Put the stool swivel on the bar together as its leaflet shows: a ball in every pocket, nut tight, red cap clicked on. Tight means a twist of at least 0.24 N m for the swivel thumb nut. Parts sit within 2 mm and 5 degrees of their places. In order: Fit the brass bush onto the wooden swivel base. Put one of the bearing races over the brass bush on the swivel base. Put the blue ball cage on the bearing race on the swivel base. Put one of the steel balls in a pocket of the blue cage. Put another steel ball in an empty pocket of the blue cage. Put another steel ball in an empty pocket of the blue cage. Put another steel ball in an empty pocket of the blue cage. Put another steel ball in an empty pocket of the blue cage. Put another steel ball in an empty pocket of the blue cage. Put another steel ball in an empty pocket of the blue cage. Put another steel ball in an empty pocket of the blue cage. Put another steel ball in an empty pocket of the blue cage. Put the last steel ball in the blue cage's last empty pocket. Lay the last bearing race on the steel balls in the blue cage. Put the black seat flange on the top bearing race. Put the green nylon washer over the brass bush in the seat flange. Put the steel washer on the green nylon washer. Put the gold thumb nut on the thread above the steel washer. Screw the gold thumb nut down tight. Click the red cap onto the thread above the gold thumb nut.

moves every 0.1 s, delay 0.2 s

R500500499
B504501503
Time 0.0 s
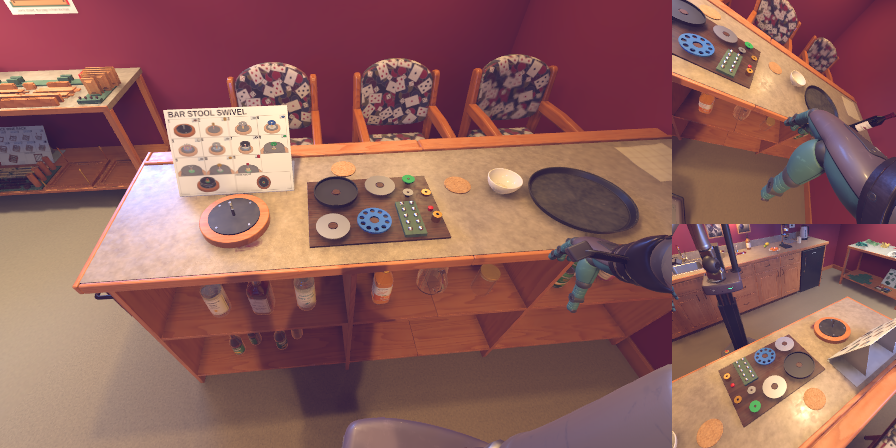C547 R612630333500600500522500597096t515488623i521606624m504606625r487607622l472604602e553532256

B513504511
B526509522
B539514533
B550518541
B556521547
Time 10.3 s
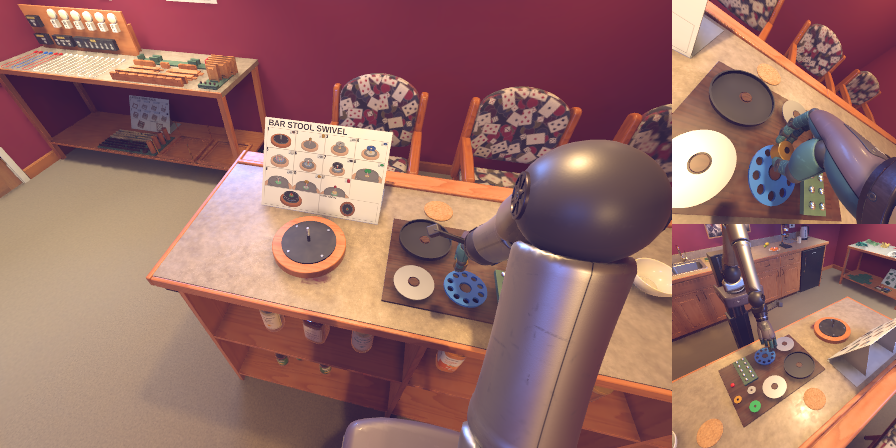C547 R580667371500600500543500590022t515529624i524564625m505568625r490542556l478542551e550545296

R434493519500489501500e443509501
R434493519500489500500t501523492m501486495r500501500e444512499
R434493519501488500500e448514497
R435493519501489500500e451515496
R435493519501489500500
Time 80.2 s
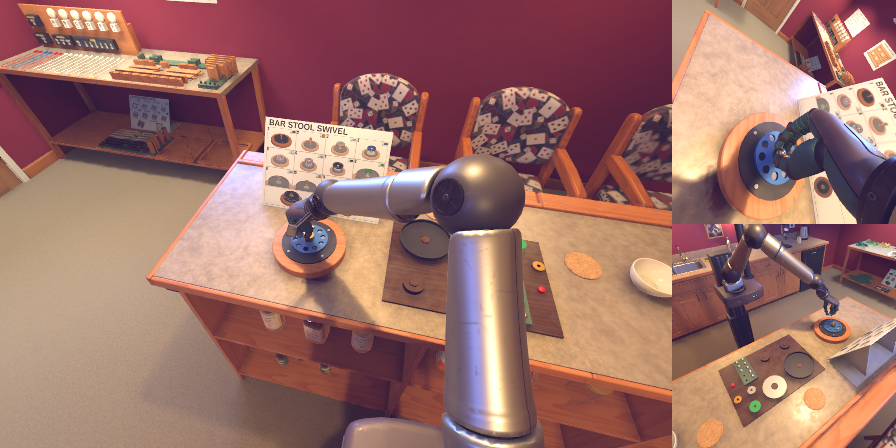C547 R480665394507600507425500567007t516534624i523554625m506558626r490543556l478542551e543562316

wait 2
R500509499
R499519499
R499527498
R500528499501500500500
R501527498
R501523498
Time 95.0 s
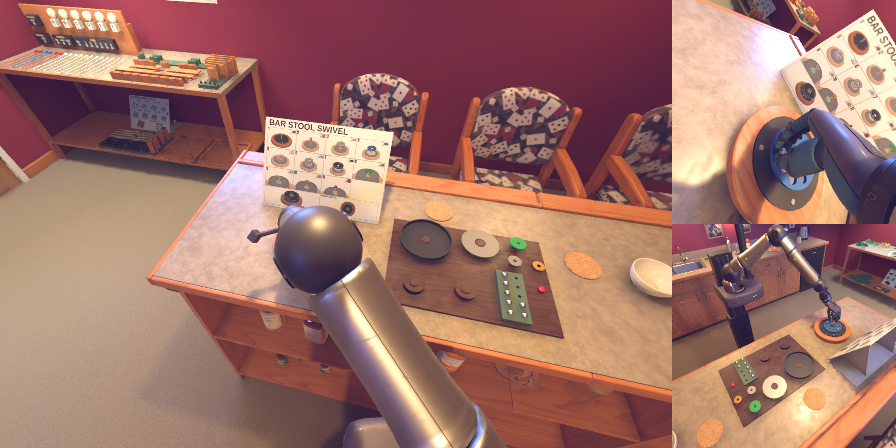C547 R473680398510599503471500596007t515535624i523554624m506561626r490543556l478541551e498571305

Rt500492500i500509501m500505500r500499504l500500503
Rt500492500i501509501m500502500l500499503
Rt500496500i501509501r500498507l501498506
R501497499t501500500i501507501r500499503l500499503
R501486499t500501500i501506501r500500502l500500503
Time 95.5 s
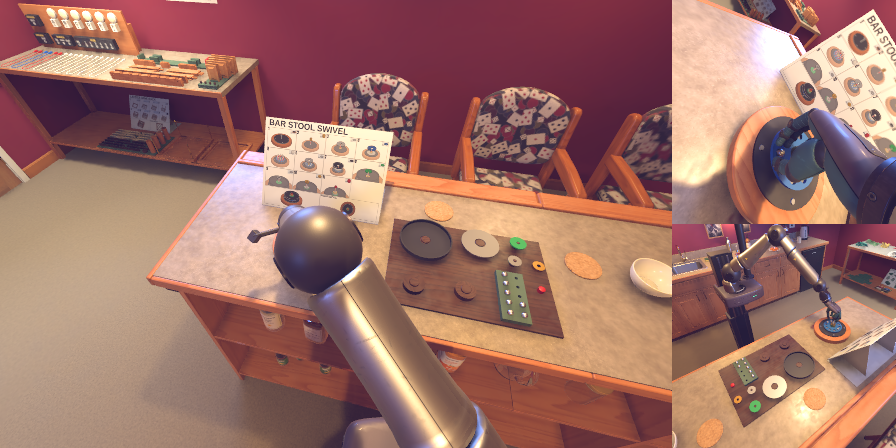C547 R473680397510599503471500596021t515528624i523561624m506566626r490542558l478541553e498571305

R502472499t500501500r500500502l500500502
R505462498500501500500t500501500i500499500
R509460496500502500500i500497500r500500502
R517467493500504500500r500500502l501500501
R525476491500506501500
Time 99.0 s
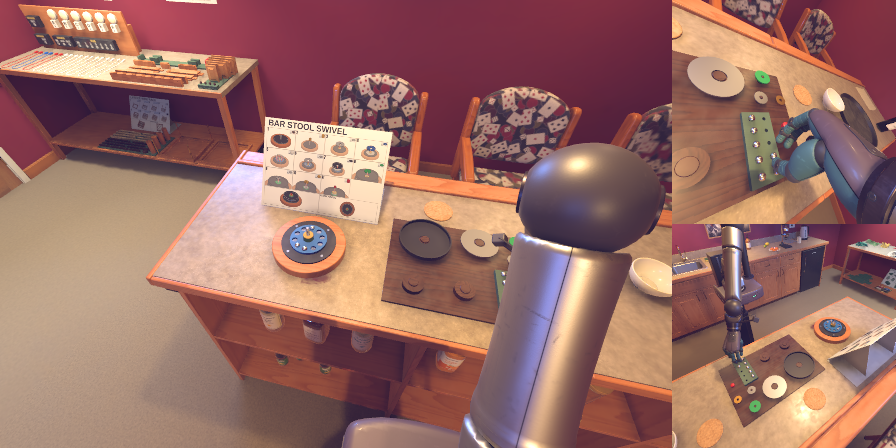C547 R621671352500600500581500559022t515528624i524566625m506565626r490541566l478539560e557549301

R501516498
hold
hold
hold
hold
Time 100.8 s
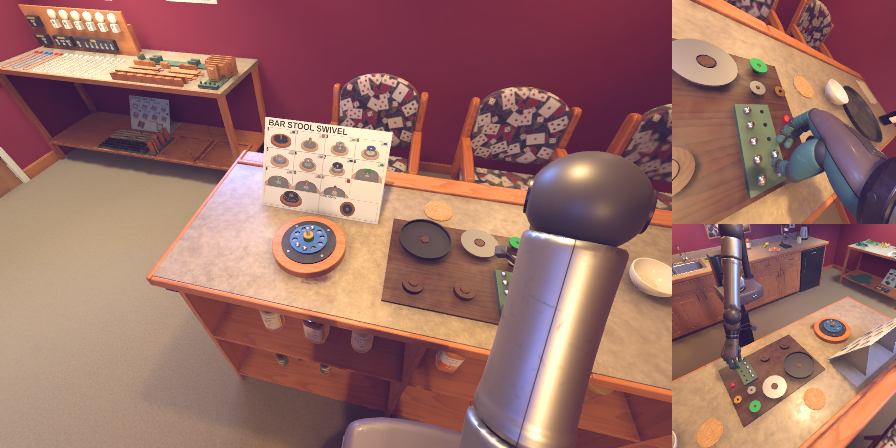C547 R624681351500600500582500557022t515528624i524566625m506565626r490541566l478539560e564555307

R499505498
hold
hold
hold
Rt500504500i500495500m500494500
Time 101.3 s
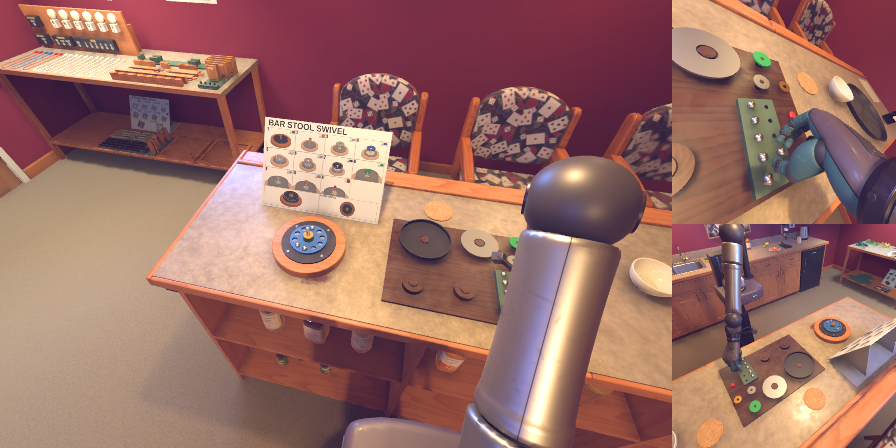C547 R624686351500600500582500557022t515528624i524566625m506565626r490541566l478539560e565558309

hold
Rt500504500i500495500m500494500
Rt500504500i500494500m500495499
Rt500504500
Rt500502499i499499499m500498499
Rt500507498i499499499m500496498r500500498l501500498
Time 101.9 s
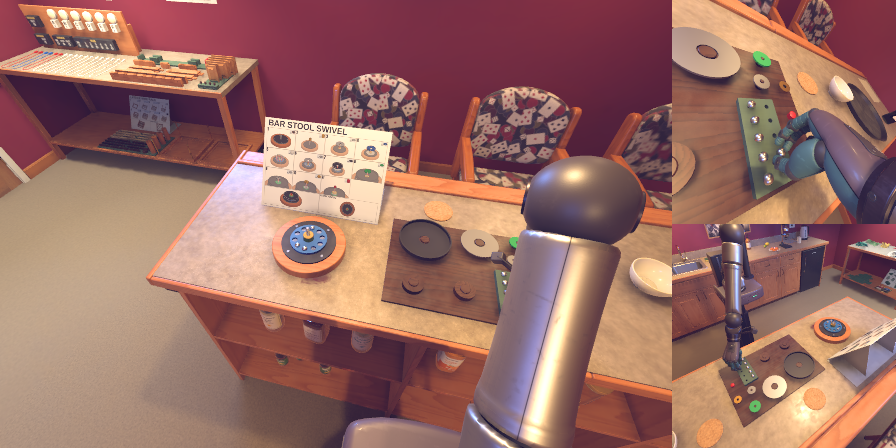C547 R624686351500600500582500557012t515532624i524560626m506559626r490541566l478539560e565558309

Rt501512496i499497498m500494497r500500497
R500497499t501513496i499495499m500493497l501500497
R500486499m500491497r500500497
R499474500t500509497m500492497r500500497l500500498
R495468501500499500500t499507498i500498499m500493497l500500498
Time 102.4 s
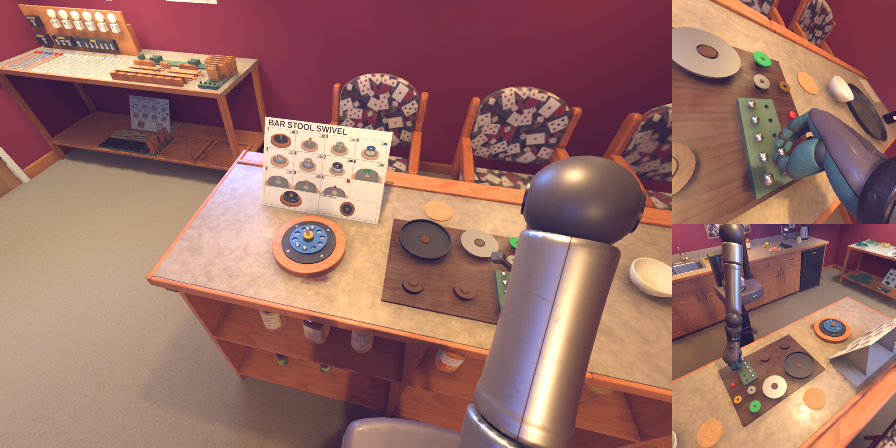C547 R624686351500600500582500557008t516535624i523556624m506559625r490541563l479540558e565558309

R489470503500498500500r500500497l500500498
R480477507500495500500l500501498
R469484511500493500500r500501497l500501498
R457490516500490500500
R447492519500487500500r500501498l500501498
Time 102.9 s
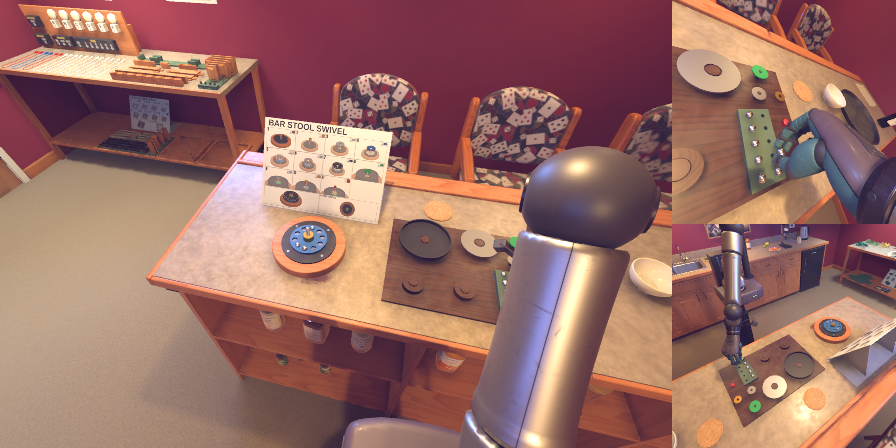C547 R620674352500600501581500559008t516534624i524556624m506558626r490540560l479540554e559551303

R440493522500486500500
R438494522500485500500
R438494523500485500500r500501499l500501499
R438494522500485500500
R438494523500485501500
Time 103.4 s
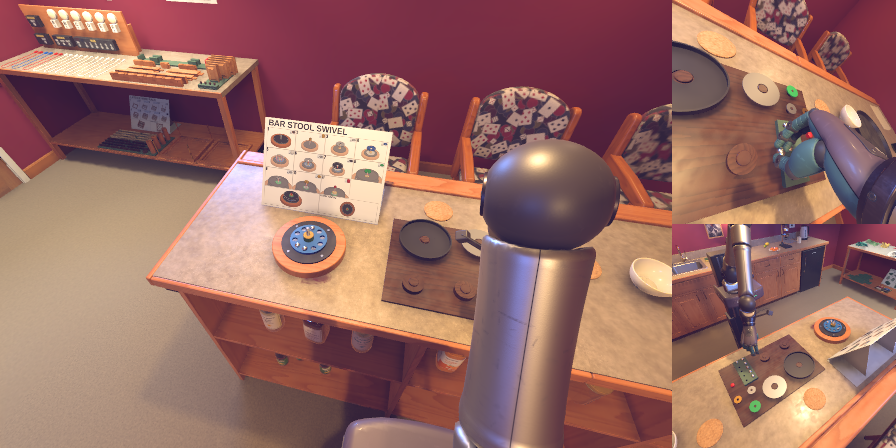C547 R598671361500600500569499573008t516534624i524556624m507558626r490542557l478541552e546548301

R438493523500485501500
R438493523500485500500
R438493522500485500500
R438494522500485500500
R439494522500485501500
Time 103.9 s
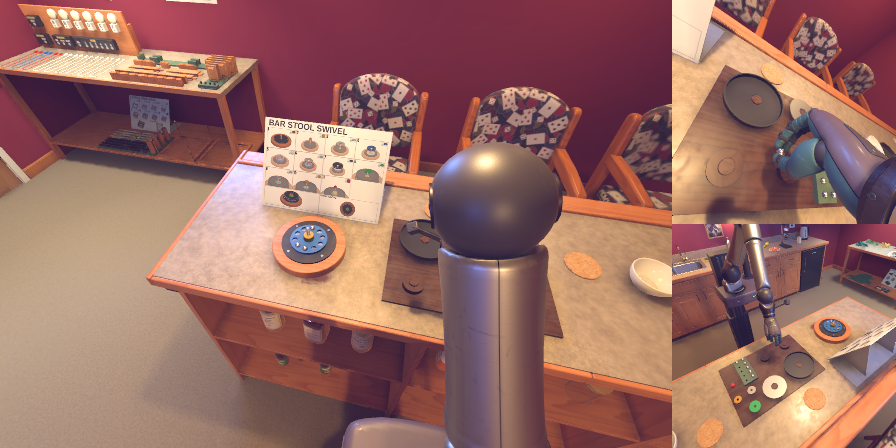C547 R571668372500600500550500587008t516534624i524556624m507558626r490542556l478542551e533547298

R439494523500485501500
R439494523500485500500
R438493523501485500500
R438493522501485500500
R438493522500485501500
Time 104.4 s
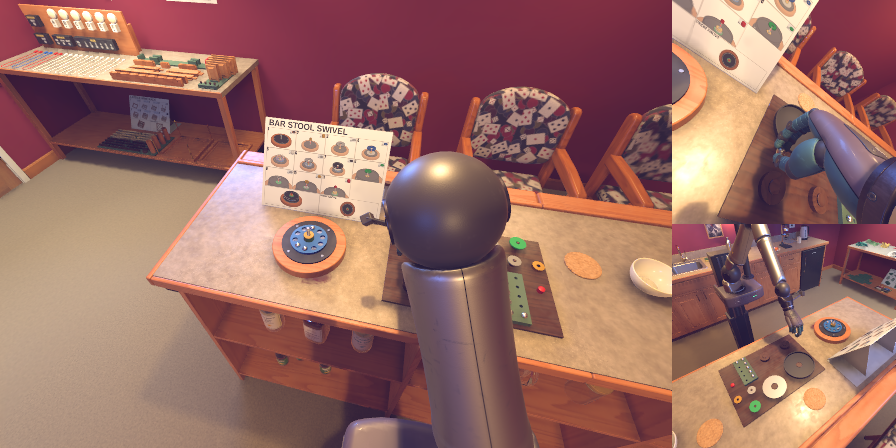C547 R544666383500600500529500596008t516534624i524556624m507558626r490542556l478542551e524549297

R439493522500486501500
R439493522500485501500
R439494522501485500500
R439493522501485500500
R438493522500485500500
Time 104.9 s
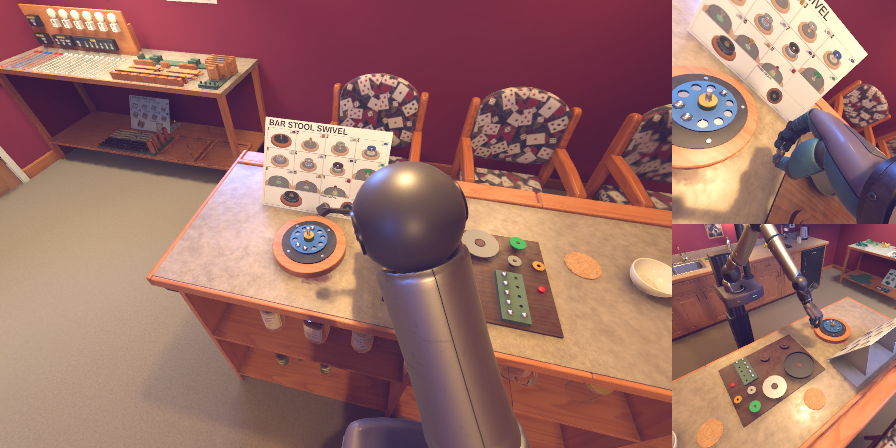C547 R516663393500600500507500600008t516534624i524556624m507558626r490542556l478542551e518553299

R438493523500485501500
R440493522500486501500
R445494520501487501500t498510497r499501499
R451495517501488500500t498511496i499498499
R463500513501491500500t498508497i500499499
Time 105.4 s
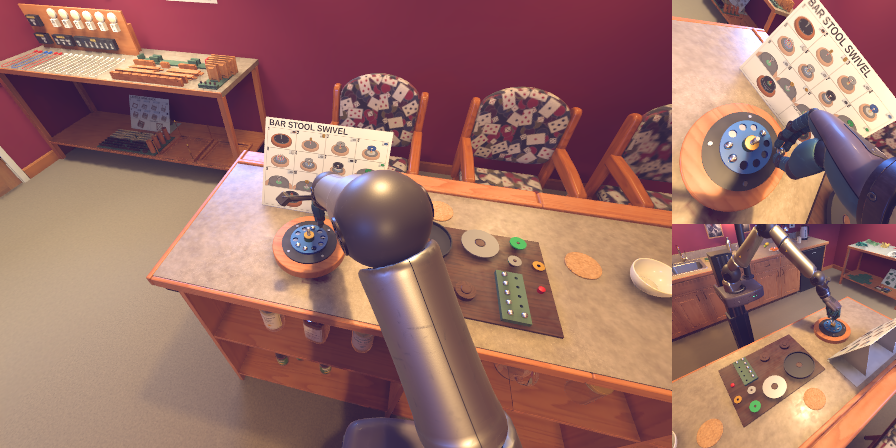C547 R489661404500600499484501599008t516534624i524556624m507558626r490542556l478542551e514560305

R475505509500494501500i500499500
R487512504500496501500t499508498
R494515502
R498513499
R500506499
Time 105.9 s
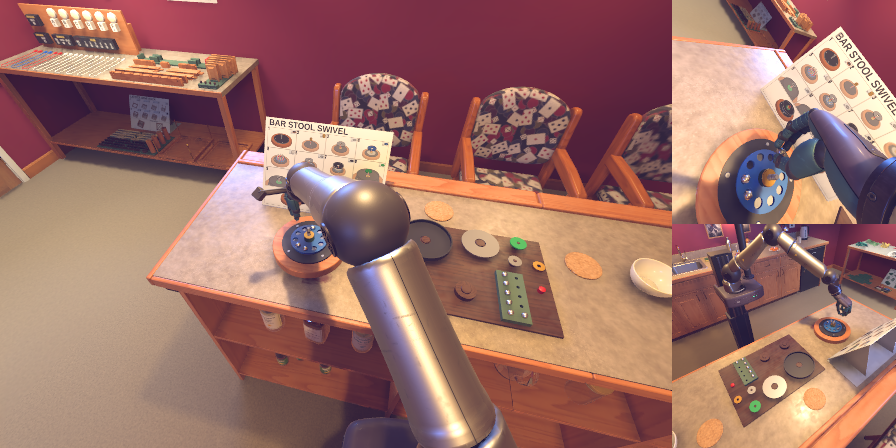C547 R473662410500600500471500596008t515534624i524556625m507559626r490543556l478542551e511567311

hold
hold
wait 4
R502498498
hold
hold
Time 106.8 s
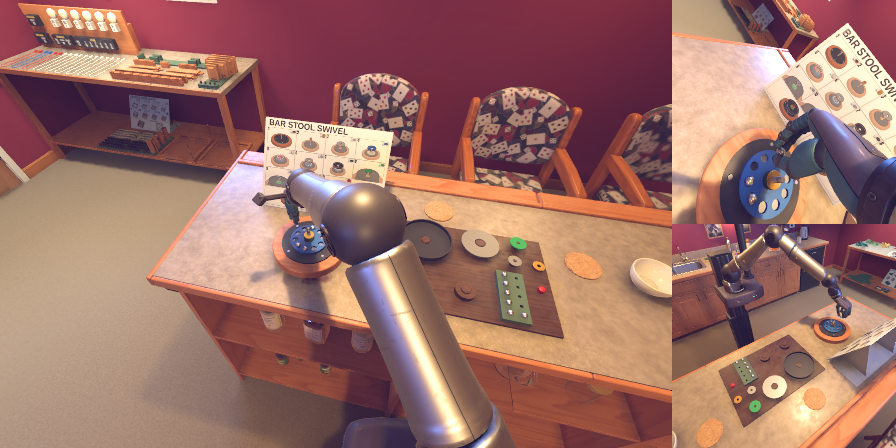C547 R472666410500600500471500596008t515534624i524556625m507559626r490543556l478542551e510569312

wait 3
Rt500508497
hold
hold
R500509499
R499519499
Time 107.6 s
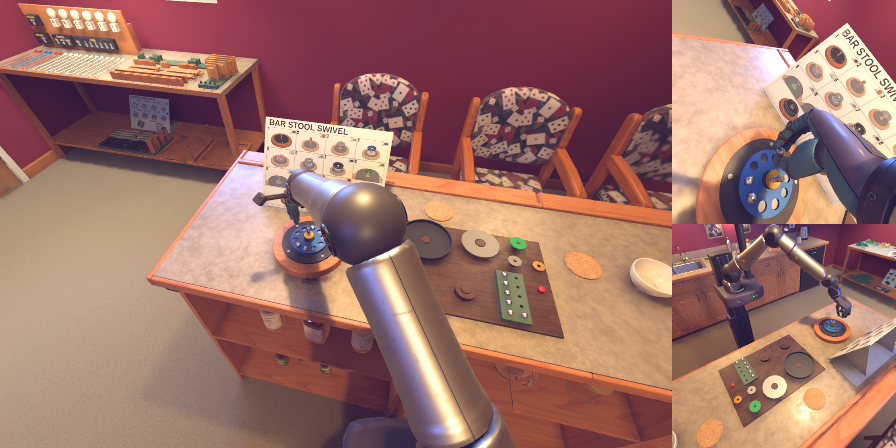C547 R473665410500600500471500596008t516534624i524556625m507559626r490543556l478542551e511569312

R499527499
R500528499
R501526498
R501523498
R501515498
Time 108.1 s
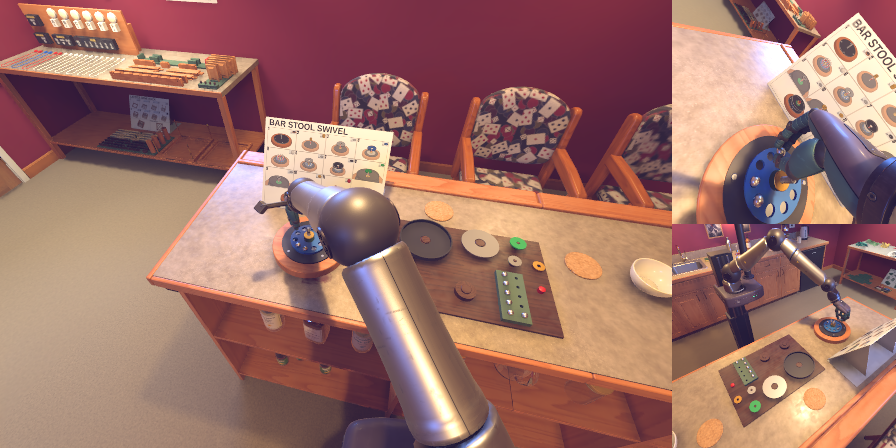C547 R472673410500600500471500596008t516534624i524556625m507559626r490543556l478542551e509573315

hold
hold
hold
hold
Rt500506499m499495498
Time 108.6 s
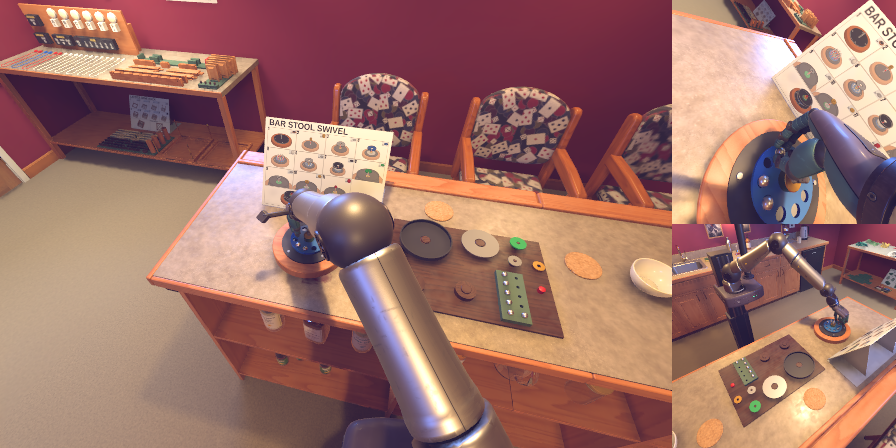C547 R472680410500600500471500596008t516534624i524556625m507559625r490543556l478542551e508576316

Rt500502500i500499500m500498500
Rt500499500i500501500m500501500
R501499499t500497500i500504500m501504500
Rt500496499i500506500m500506500
hold
Rt500499500
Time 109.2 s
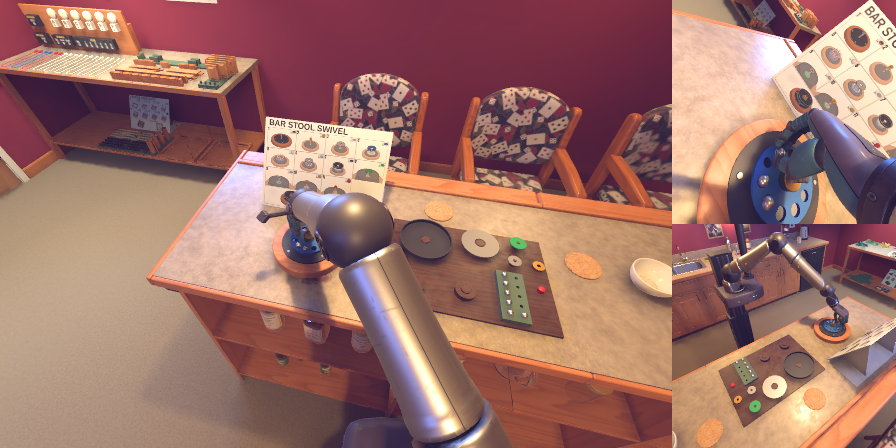C547 R472680410500600500471500596011t516532624i524557625m506559625r490543556l478542551e508577316

Rm500502500
R501497499m500502500
R501485499
R501471498i500502500m500502500r500499501l500499501
R505461497501501500500t500499500i500503500m500501500r500499502l501498504
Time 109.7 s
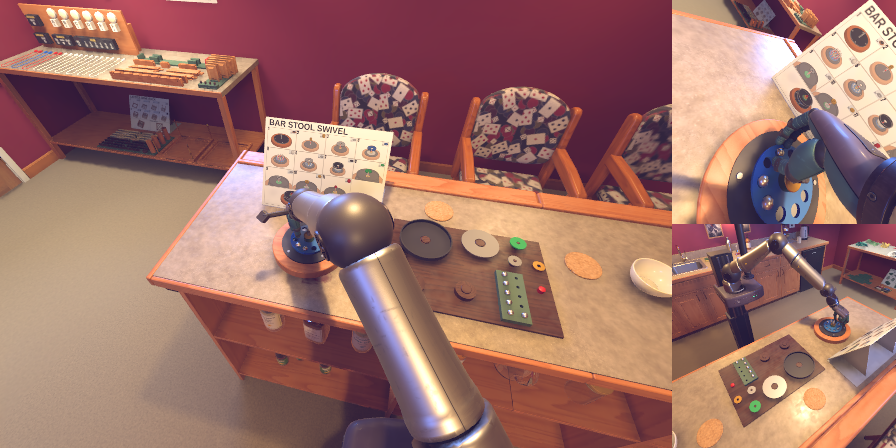C547 R472680410500600500471500596019t516530624i524562625m506565625r490543556l478542551e508577316

R509460494t499499500r500498506l500499503
R518467491500503500500m500499500r500499504l501498505
R527477487500504500500r501497504l500500503
R540488482500505500500r500499505l500500503
R550496477500507500500l500500502
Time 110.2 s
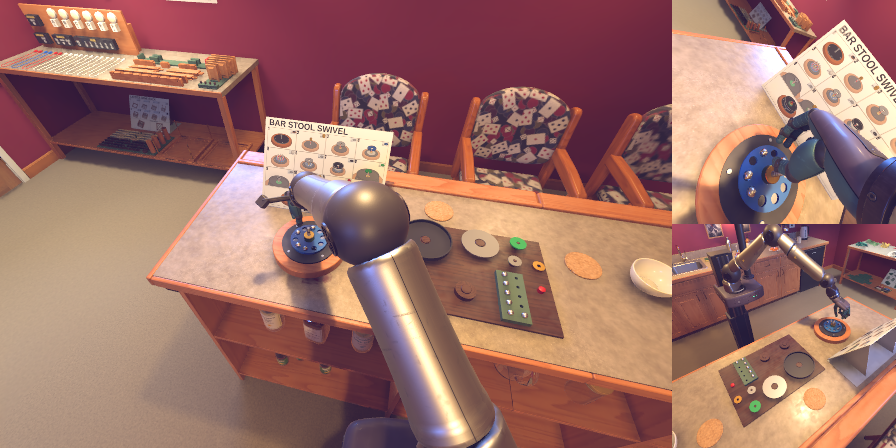C547 R476665408500600500473499596021t515529624i524565625m506566625r490541561l478540556e511568311

R558500474499508500500t500499500r500501503
R562502472499509500500
R564502472500509500500l501500501
R564503471500509500500
R564503471500508499500
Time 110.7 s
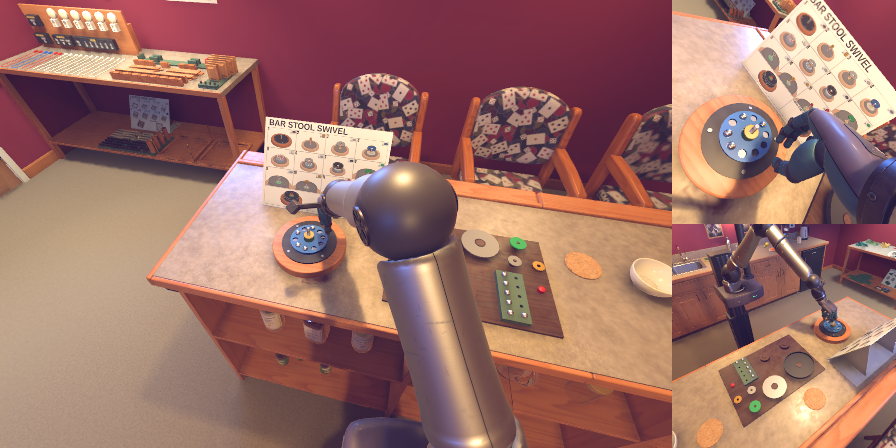C547 R498664398500600500484500599022t515528624i524565625m506565625r490540566l478540558e519557305

R564503471499509499500l500499501
R564502471499509500500
R564502471500509500500
R564503471500509500500
R564503471500509500500
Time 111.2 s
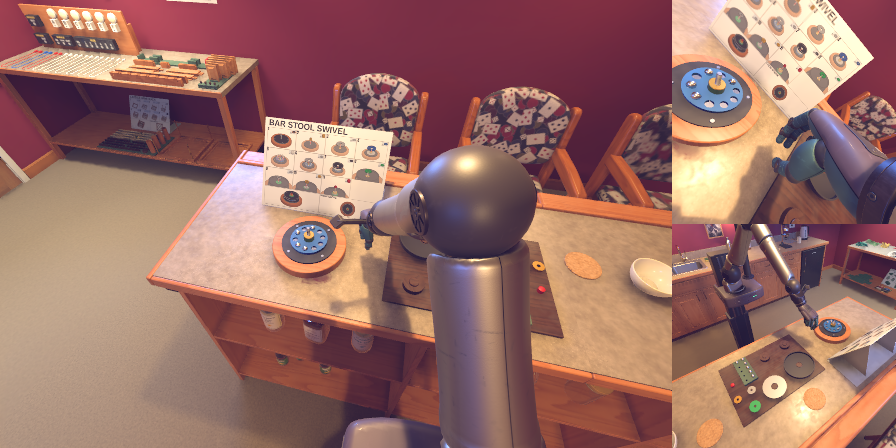C547 R526665386500600500497500600022t515528624i524565625m506565625r490540566l478539560e532549300

R564503471500509500500
R564503471500509500500
R564503471500508500500
R564502471500508500500
R564502471500509500500
